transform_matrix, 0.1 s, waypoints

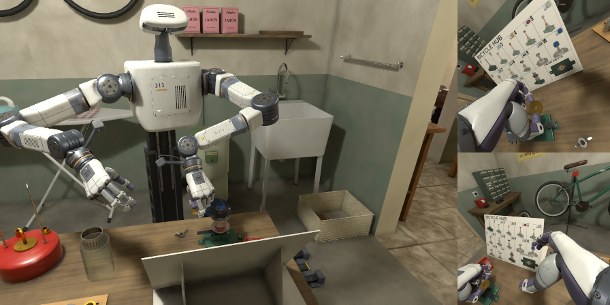R 527 -255 1051, 13 70 -70, 98 -18 0, 80, tips 15 -1 124, 24 94 125, 6 94 125, -10 40 66, -21 39 59. L 501 -50 910, 1 0 -100, -100 -1 -1, 15, tips 17 -25 107, 18 -66 108, 6 -45 63, -10 -42 57, -22 -41 51. Base. Camera 1230 -329 1470, -81 44 -40, 47 88 1
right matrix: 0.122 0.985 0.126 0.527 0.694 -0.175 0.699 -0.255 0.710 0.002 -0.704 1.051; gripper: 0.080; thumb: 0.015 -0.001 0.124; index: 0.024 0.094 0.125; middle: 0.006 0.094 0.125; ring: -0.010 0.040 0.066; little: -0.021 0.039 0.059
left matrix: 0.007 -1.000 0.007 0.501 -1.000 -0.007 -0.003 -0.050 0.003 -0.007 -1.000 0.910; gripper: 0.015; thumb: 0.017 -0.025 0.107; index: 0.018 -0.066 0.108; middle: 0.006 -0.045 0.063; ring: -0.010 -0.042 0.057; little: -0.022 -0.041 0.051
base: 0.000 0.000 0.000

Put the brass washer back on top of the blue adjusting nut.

right matrix: 0.123 0.984 0.125 0.526 0.694 -0.175 0.698 -0.255 0.709 0.001 -0.705 1.051
left matrix: 0.081 -0.997 0.002 0.501 -0.997 -0.081 0.005 -0.028 -0.005 -0.002 -1.000 0.950; gripper: 0.000; thumb: 0.017 -0.034 0.103; index: 0.020 -0.054 0.103; middle: 0.006 -0.045 0.064; ring: -0.011 -0.043 0.056; little: -0.021 -0.041 0.052
